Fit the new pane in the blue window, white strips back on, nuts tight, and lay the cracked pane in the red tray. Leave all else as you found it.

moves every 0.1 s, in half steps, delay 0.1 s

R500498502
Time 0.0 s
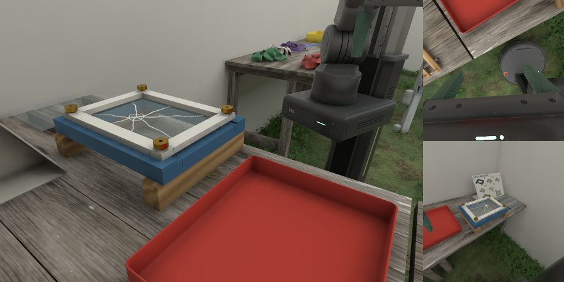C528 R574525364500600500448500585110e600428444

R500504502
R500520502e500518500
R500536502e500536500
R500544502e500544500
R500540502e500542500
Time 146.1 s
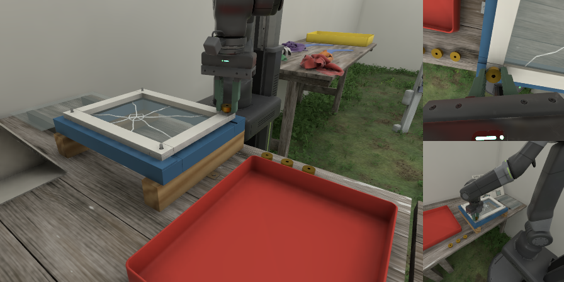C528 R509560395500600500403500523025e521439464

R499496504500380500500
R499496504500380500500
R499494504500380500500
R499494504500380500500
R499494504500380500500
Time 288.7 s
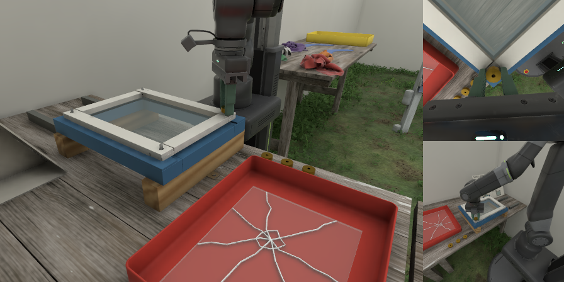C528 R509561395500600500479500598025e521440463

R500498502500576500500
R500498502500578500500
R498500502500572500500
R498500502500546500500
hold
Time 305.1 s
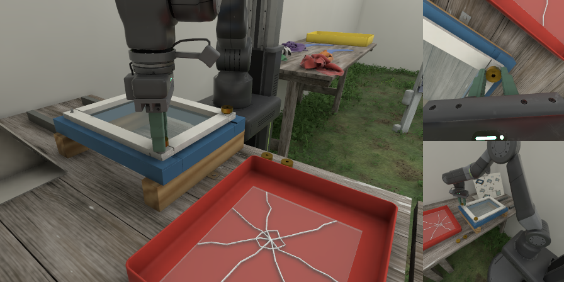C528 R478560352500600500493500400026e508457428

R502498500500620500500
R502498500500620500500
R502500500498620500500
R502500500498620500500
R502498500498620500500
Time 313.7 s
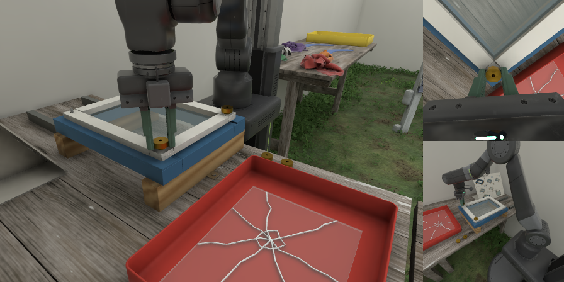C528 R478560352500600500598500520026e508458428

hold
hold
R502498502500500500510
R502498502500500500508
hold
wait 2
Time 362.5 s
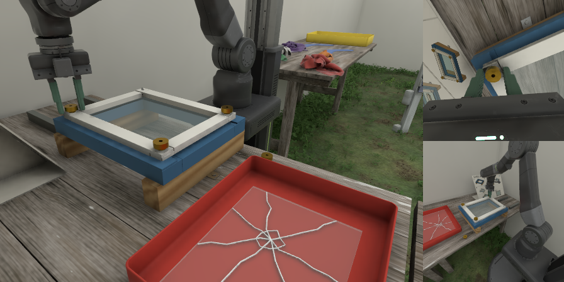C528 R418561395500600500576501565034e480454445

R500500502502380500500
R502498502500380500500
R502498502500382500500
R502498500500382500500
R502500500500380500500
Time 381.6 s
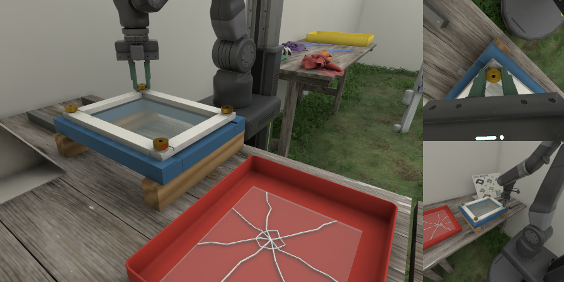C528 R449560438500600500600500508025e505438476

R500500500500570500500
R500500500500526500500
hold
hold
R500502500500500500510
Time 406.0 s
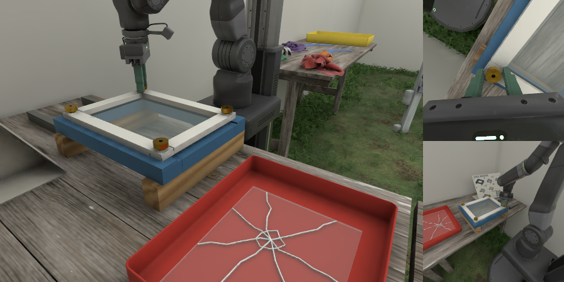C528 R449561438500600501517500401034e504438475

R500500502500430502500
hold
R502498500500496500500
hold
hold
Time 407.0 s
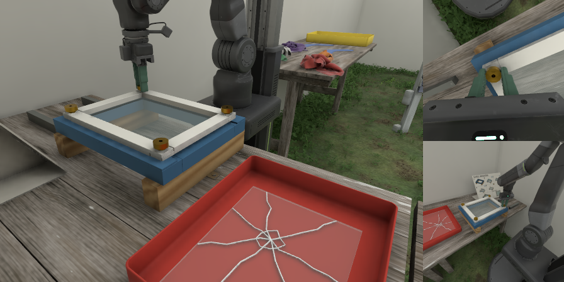C528 R449561438500600500556500417026e504438475

R502500502500546500500
R502500502500586500500
R502500500500606500500
R502500500500610500500
R502500500500612500500
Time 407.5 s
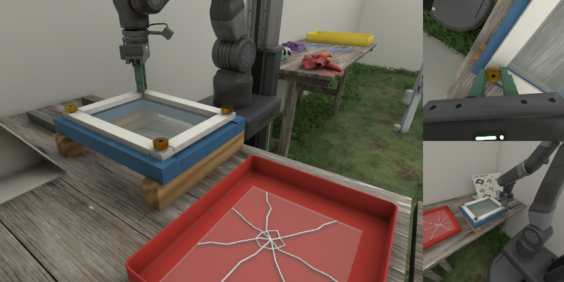C528 R449561438500600500496500400026e504438475

R502500500500612500500
R502500500500612500500
R502498500500610500500
R500498500500610500500
R500498500500606500500
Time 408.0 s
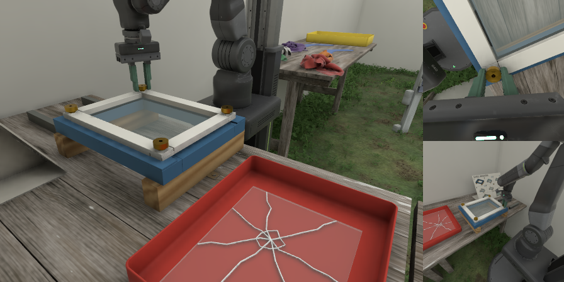C528 R449561438500600500412500452026e504438476

R500498500500582500500
R500498500500554500500
R500498500500540500500
R500498500500536500500
R500498500500536500500
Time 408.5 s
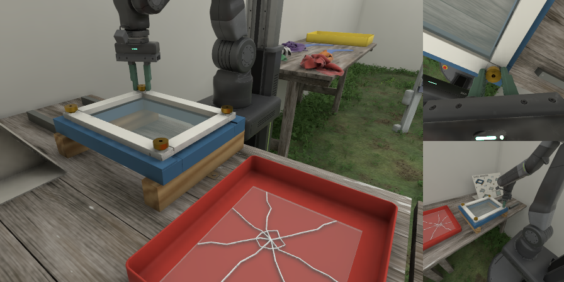C528 R449561438500600500401500511026e504438475

R500498500500542500500
R500498500500568500500
R500498500500590500500
R500498500500578500500
R500498500500554500500
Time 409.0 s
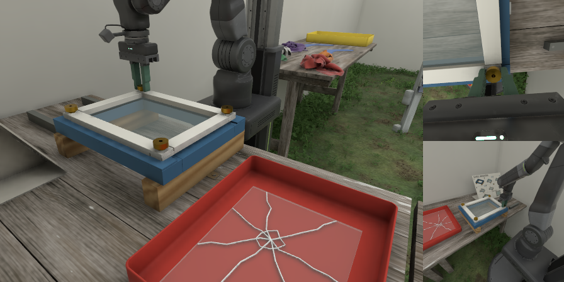C528 R449561438500600500423500564026e504438475

R500498500500540500500
R500498500500536500500
R500498500500536500500
R500498500500542500500
R500498500500568500500
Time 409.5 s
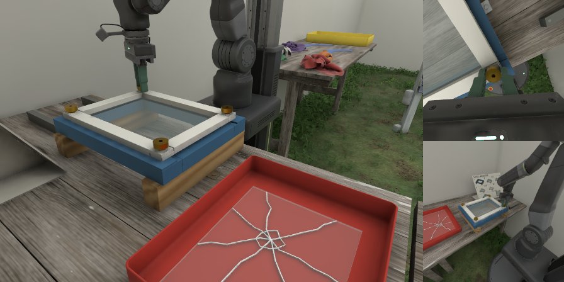C528 R449561438500600500452500588026e504438475

R500498500500590500500
R502500500500492500500
R502500500
hold
hold
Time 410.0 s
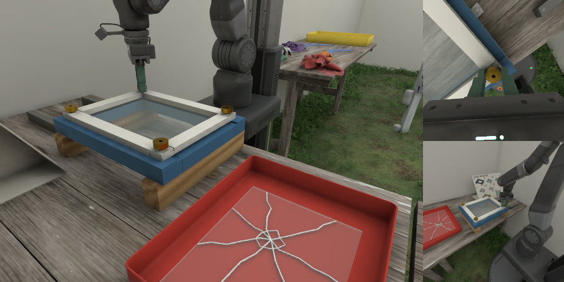C528 R449561438500600500465500594027e504438475

hold
R502500500500530500500
R502500500500560500500
R502500500500572500500
R502500500500572500500
R500500500500572500500
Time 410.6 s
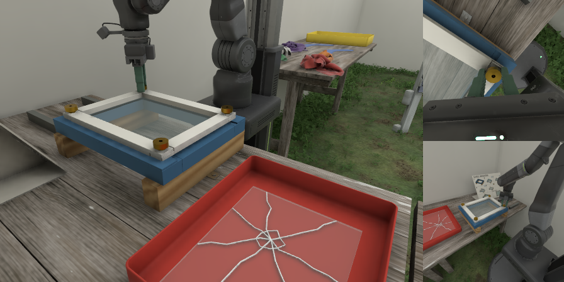C528 R449561438500600500499500600027e504438475

R500500500500568500500
R500500500500544500500
hold
hold
hold
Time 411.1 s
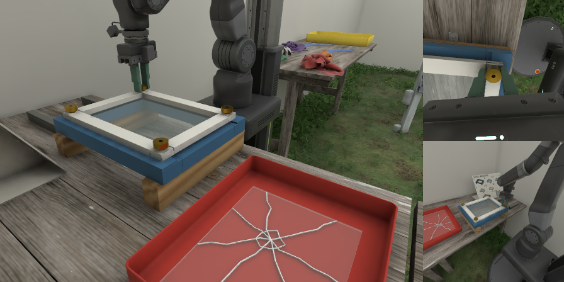C528 R449561438500600500542499591026e504438475

R502500500500504500534
hold
hold
hold
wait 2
R500482500
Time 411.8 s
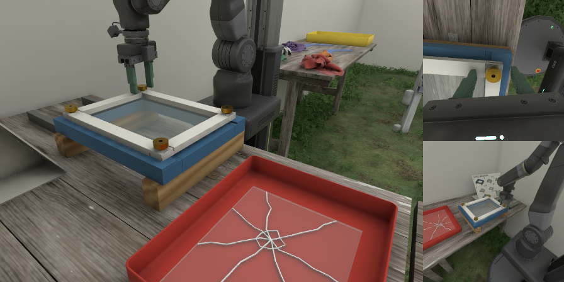C528 R449561438500600500543499590060e504438475

R502450502498498500500
R515426519498486500500
R534420545500466500500
R550428568500448500500
R560440582500438500500
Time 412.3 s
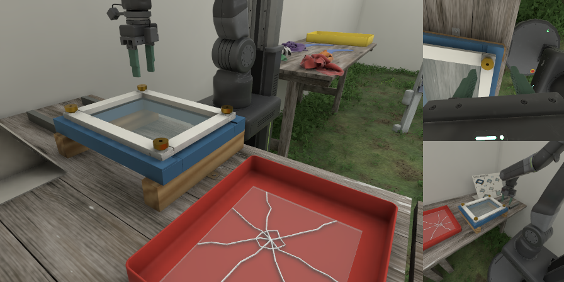C528 R452548443500600500532500595060e514436487

R556454580502440500500
R545466563502452500500
R529478538500470500500
R513492517500486498500
R502498502502496498500
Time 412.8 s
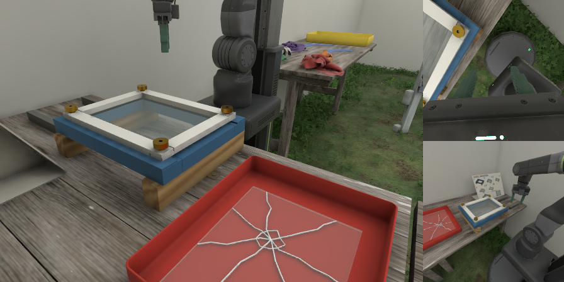C528 R465536460499600499487501599060e534438507

R498500498
hold
hold
hold
hold
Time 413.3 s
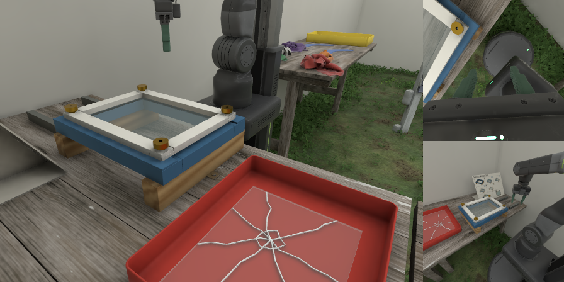C528 R465536461500600500485500599060e534438508

hold
R500500500
hold
hold
hold
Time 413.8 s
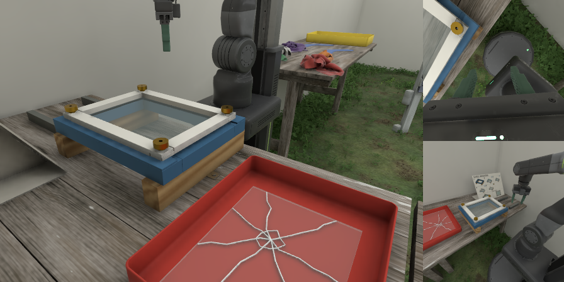C528 R465536461500600500486500599060e534438508

done
